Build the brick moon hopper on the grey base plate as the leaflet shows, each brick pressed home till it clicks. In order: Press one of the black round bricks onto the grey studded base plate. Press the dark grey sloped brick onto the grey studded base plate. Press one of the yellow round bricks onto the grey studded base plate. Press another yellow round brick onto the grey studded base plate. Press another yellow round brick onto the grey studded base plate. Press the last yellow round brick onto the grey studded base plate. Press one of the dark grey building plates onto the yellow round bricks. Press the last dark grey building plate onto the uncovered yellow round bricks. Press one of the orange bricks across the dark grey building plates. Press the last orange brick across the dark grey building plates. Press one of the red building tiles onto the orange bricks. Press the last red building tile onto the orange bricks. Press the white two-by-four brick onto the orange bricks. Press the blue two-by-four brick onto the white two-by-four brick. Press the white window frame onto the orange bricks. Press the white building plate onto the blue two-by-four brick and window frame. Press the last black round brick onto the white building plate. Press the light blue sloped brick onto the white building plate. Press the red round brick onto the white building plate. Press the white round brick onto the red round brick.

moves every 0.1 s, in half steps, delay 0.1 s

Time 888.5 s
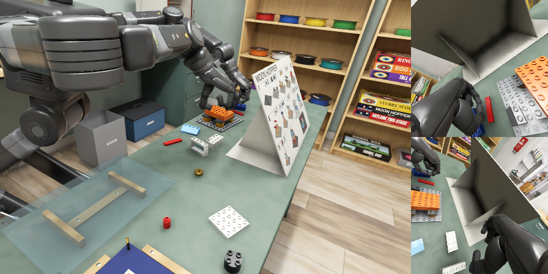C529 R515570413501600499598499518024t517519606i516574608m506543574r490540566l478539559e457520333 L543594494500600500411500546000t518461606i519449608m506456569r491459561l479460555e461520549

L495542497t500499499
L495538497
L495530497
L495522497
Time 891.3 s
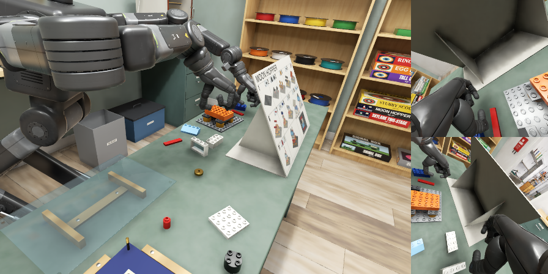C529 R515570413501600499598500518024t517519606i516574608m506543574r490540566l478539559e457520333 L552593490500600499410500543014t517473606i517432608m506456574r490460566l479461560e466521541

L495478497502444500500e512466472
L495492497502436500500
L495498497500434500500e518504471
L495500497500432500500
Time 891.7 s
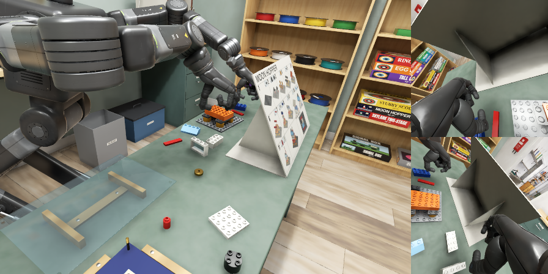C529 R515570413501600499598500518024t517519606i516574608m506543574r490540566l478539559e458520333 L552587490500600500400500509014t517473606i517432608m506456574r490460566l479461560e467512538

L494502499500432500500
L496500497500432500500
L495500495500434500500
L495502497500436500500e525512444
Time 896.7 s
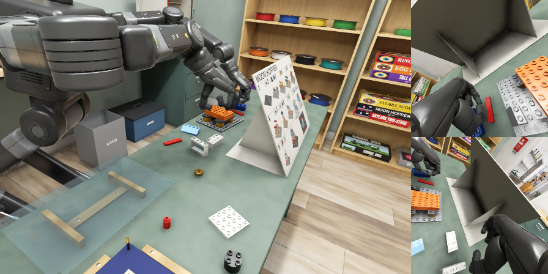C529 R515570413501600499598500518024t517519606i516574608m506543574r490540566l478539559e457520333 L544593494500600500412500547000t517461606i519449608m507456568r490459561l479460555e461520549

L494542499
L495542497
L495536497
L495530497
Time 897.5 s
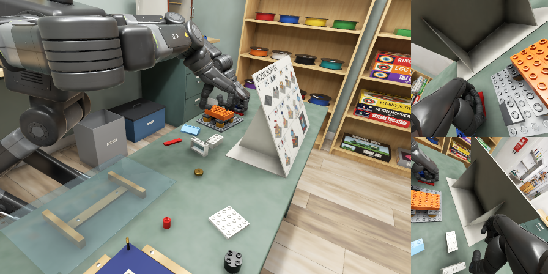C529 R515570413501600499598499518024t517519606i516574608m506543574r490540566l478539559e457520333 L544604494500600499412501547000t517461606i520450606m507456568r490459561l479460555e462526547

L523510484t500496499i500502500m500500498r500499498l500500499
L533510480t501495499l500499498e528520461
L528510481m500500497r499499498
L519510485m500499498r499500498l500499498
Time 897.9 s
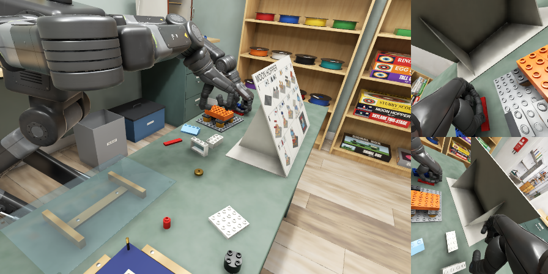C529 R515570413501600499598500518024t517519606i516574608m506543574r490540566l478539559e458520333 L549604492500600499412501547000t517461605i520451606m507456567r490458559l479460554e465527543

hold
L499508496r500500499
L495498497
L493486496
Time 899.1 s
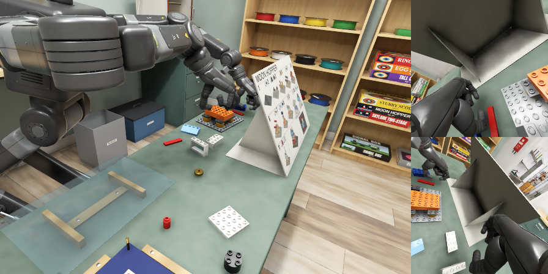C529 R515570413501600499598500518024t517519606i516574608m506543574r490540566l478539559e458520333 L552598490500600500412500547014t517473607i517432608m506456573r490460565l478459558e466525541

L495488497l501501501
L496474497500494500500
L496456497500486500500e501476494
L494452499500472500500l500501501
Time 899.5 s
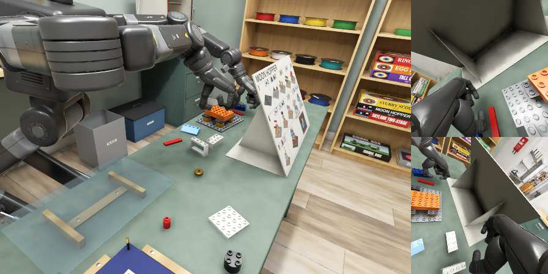C529 R515570413501600499598500518024t517519606i516574608m506543574r490540566l478539559e458520333 L552596490500600499411500546014t517474607i517432608m506457574r490460566l479460559e466523542

L495460497502456500500
L493478496502444500500
L495490497502436500500
L495498497500432500500
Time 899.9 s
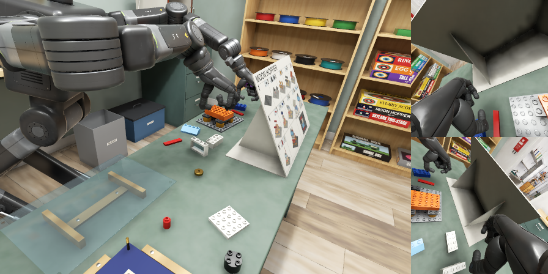C529 R515570413501600499598499518024t517519606i516574608m506543574r490540566l478539559e457520333 L552588490500600500402500520014t517474607i517432608m506457574r490460566l478461560e466514540

L496500497500430500500e523492454
L496500497500432500500
L495500497500432500500
L495502497500434500500
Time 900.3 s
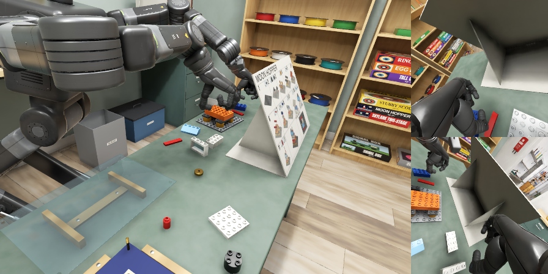C529 R515570413501600499598500518024t517519606i516574608m506543574r490540566l478539559e458520333 L551587490500600500404500473014t517474607i517432608m506457574r490460566l478461560e470510532

L495502497500436500500e525514444
L495502497502446500500
L495502497502458500500
L496510499500474500500
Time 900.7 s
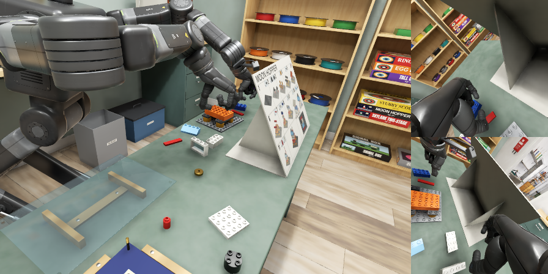C529 R515570413501600499598499518024t517519606i516574608m506543574r490540566l478539559e457520333 L551587490500600500424500435014t517474607i517432608m506457574r490460566l478461560e474511522

L496518499500488500500
L496520499
L496516497
L498510498
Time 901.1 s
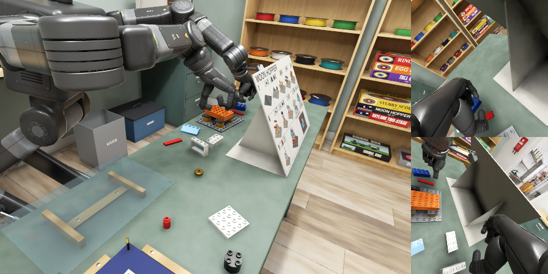C529 R515570413501600499598500518024t517519606i516574608m506543574r490540566l478539559e458520333 L551590490500600500432500426014t517474607i517432608m506457574r490460566l478461560e475513519

hold
hold
hold
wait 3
L496492497t500495499i500505500
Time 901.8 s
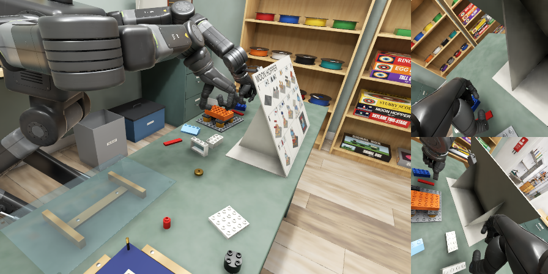C529 R515570413501600499598500518024t517519606i516574608m506543574r490540566l478539559e457520333 L551591490500600500432500427014t517474607i517432608m506457574r490460566l478461560e475514519

L496482499500502500500
L494464499500510500500t500496500i500505500e494484509
L492452500500520500500t500498500i500505500
L489454502500536500500i500505500
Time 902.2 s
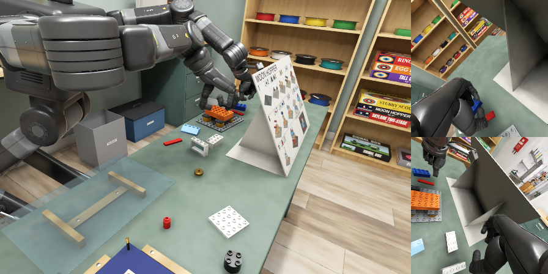C529 R515570413501600499598500518024t517519606i516574608m506543574r490540566l478539559e457520333 L551586490500600500429500430007t517469606i518437608m506457574r490460566l478461560e475512520

L487470504500550500500t500498500i500505500
L485486505500560500500t500497500i500505500
L485494505500566500500t500496500i500505500e471504564
L483500505500568500500i501505500e472510560
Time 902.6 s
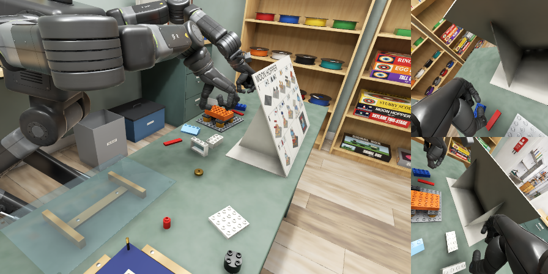C529 R515570413501600499598500518024t517519606i516574608m506543574r490540566l478539559e457520333 L548581491500600500409500459001t517466606i518443608m506457574r490460566l478461560e469507530

L483500505500568500500t500497500i500505500e473512554
L483500505498568500500t500497500
L483502505498566500500t500497500i500502499
L485500503500564500500t500496500
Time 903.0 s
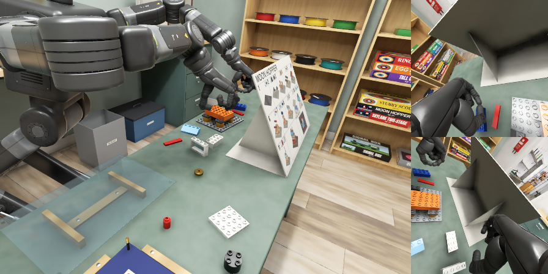C529 R515570413501600499598500518024t517519606i516574608m506543574r490540566l478539559e458520333 L546581493500600500400500506000t517463607i519448608m507457574r490460566l478461560e463508541

L485504503500560500500t500496500
L487514502500548500500t500495500
L489528502500534500500t501498498i501503498m500500499r500500499l501500499
L490548498500520500500m500500497r500500497l501499498e508536500
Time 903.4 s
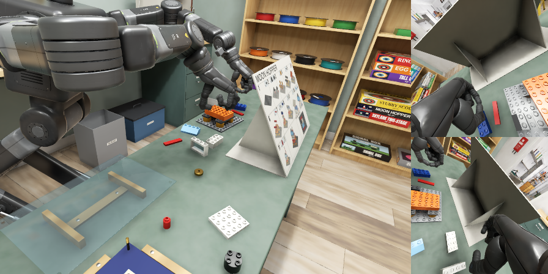C529 R515570413501600499598499518024t517519606i516574608m506543574r490540566l478539559e458520333 L544582494500600500409500542000t517459607i519448608m507457574r490460566l478461560e460513548

L494558499l501500497
L495550497t500498499i500503499m500500497r500500497l500500498
L495532497m500500497r500499498l500499498
L495514497r500499498
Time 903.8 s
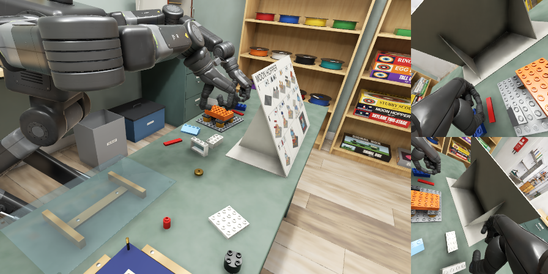C529 R515570413501600499598500518024t517519606i516574608m506543574r490540566l478539559e457520333 L543592494500600500412500547000t518460606i519449608m507457571r490460562l479461557e460518548

Lm500500498l500499499
hold
Li500502499
hold
Lt500498499
hold
Li500501499
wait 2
L496514497
L496530497
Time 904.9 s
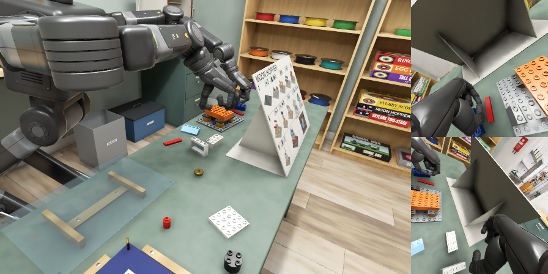C529 R515570413501600499598500518024t517519606i516574608m506543574r490540566l478539559e457520333 L543593494500600500412500547000t517460606i519449608m507457568r490459561l478460555e461519548

L496542497
L496542497
L495536497
L494528499
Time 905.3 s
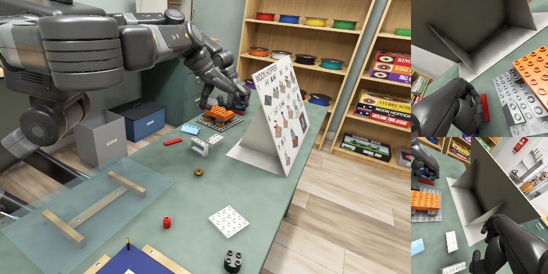C529 R515570413501600499598500518024t517519606i516574608m506543574r490540566l478539559e457520333 L544601494500600500412500547000t517460606i519449608m507457568r490459561l478460555e462522547

L495524497
L496518497e508516491
L501512494e511512486
L508512489t501497498i501502499m500499499r500500499l500500499
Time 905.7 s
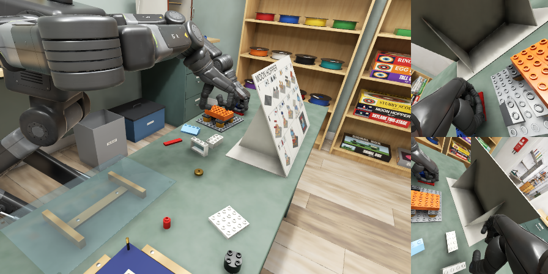C529 R515570413501600499598499518024t517519606i516574608m506543574r490540566l478539559e458520333 L544604494500600499412501547000t517461606i519450606m507457568r490459561l478460555e463524547

L522510482m500499498r500499498l500500498
L533510480t501496499m500500497r500499497
L528510481i500503500m500500498l501499498
L517510487m500500498
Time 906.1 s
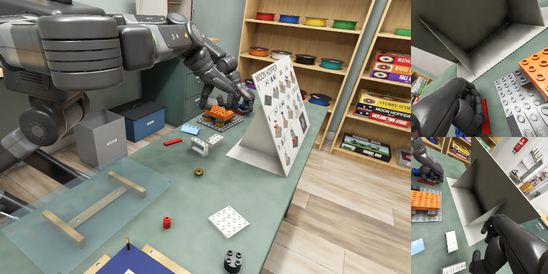C529 R515570413501600499598500518024t517519606i516574608m506543574r490540566l478539559e458520333 L550604491500600499412500547000t518461605i520450606m507456566r490458559l478460553e466526542

L504508491
hold
L495498497r500500499
L495484497
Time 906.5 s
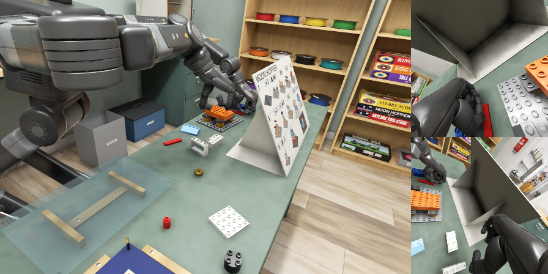C529 R515570413501600499598499518024t517519606i516574608m506543574r490540566l478539559e458520333 L552604490500600499412500547000t517461605i520450607m507456565r490458558l479459552e468527540

L495468497t501500500i499498500m500500502r500500501l500501501
L495458495t500507501i499489501m500500506r500500504l500502503
L495468497t500512501i498484500m499499507r500503505l500502506
Lt499512500i498486500m499500507r500502506
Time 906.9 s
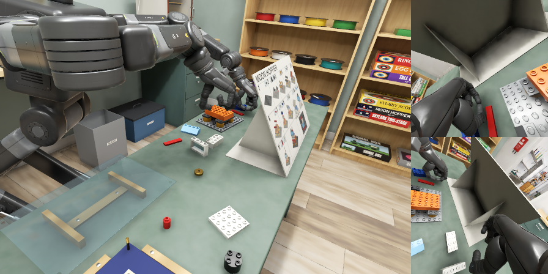C529 R515570413501600499598499518024t517519606i516574608m506543574r490540566l478539559e457520333 L552598490500600500412500547000t518464607i519443608m507456568r490458560l479460554e467524541

Lt500507500r500501505l500500504
Lr500500502
Lt500501500r500500501
L495496497
L495490497
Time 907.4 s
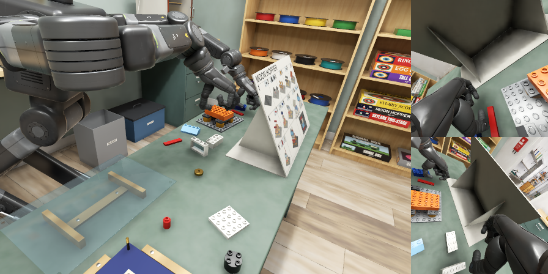C529 R515570413501600499598500518024t517519606i516574608m506543574r490540566l478539559e457520333 L552598490500600500412500547014t517473607i517432608m506456574r490460565l478461559e467524541

L496474497500494498500e503490495
L496456497500486498500e501472494
L495450495500472500500
L493460495502456502500
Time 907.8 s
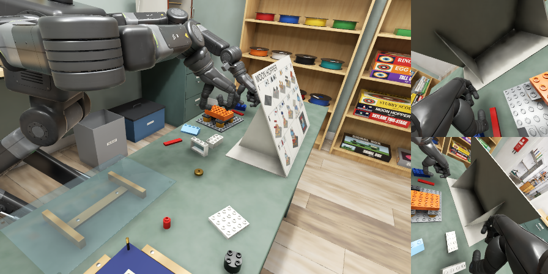C529 R515570413501600499598500518024t517519606i516574608m506543574r490540566l478539559e457520333 L552593490501600499410501543014t517474606i517432608m506456574r490460566l478461559e466519541

L495476497502444500500
L495490497500436500500e513494476
L495500497500432500500e518510473
L495504497500432500500
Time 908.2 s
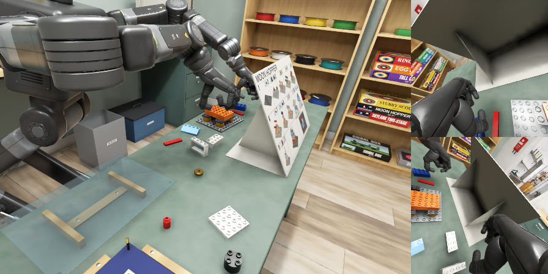C529 R515570413501600499598499518024t517519606i516574608m506543574r490540566l478539559e457520333 L552587490500600500400500509014t517474606i517432608m506456574r490460566l478461559e467512538

L496500497500432500500
L495500497500432500500
L495500497502434500500e526504442
L495500497502436500500
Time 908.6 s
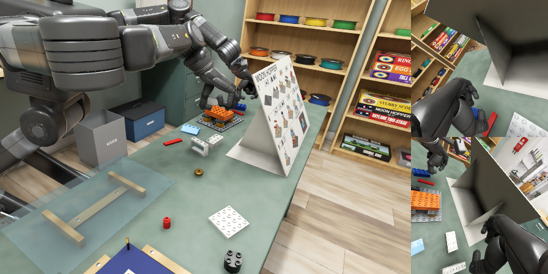C529 R515570413501600499598500518024t517519606i516574608m506543574r490540566l478539559e458520333 L551587490500600499407500462014t517474606i517432608m506456574r490460566l478461559e471512531

L496500497500446500500
L494504499500458500500
L496510499500474500500
L496516497502488500500
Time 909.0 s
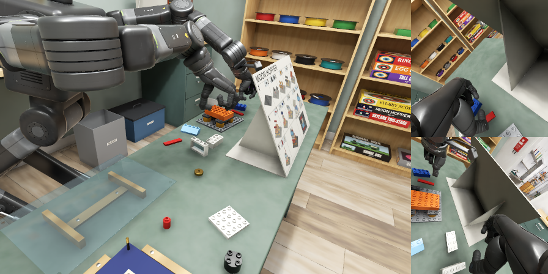C529 R515570413501600499598500518024t517519606i516574608m506543574r490540566l478539559e458520333 L551587490500600500428500430014t517474606i517432608m506456574r490460566l478461559e474512521

L496520497
L496518499500500500500
L496510499
L496504499
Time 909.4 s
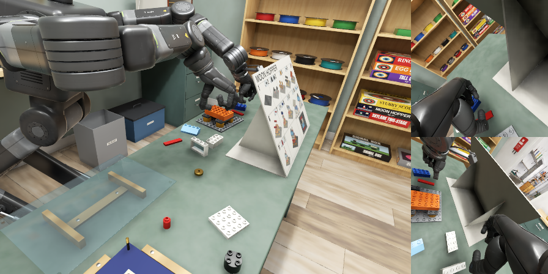C529 R515570413501600499598500518024t517519606i516574608m506543574r490540566l478539559e458520333 L551591490500600500432500427014t517474606i517432608m506456574r490460566l478461559e475515519

hold
hold
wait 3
L498492498t500495500i500505500
L496484497500502500500
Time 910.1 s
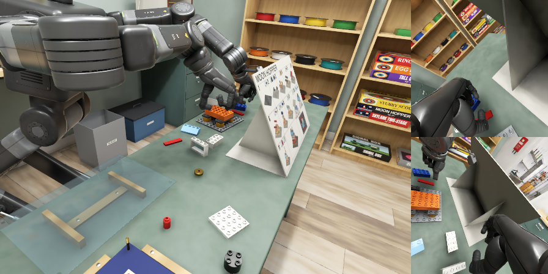C529 R515570413501600499598500518024t517519606i516574608m506543574r490540566l478539559e458520333 L551591490500600500432500427014t517474606i517433608m506456574r490460566l478461559e475515519

L494464499500508500500i500505500e495482507
L492452500500520500500i500505500e488474522
L491454502500536500500t500499500i500505500
L487468504500550500500t500498500i500505500
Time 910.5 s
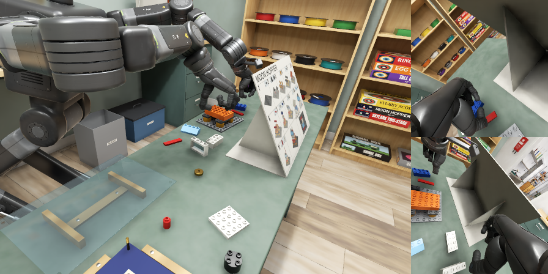C529 R515570413501600499598500518024t517519606i516574608m506543574r490540566l478539559e458520333 L550584490500600500425500433006t517469607i518439608m506456574r490460566l478461559e474510522

L485486505500560500500t501497500i501505500
L485494505500566500500t500497500i501506500
L485500505500568500500t500497500i501506500e472512560
L485500505500568498500t500497500i501505499e471512555
